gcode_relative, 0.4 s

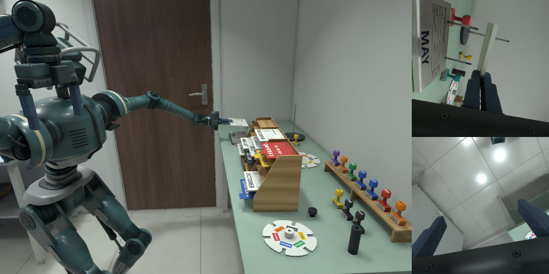R 356 -323 447, 0 0 -100, 0 100 0, 110. L 479 765 129, 94 32 -11, 10 3 99, 4. Base. Camera 878 -765 594, -33 88 -33, 94 33 -4

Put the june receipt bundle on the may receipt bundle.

T2 G91 G1 X8.3 Y15.9 Z-10.5 A0.0 B0.0 C0.0 S0.0
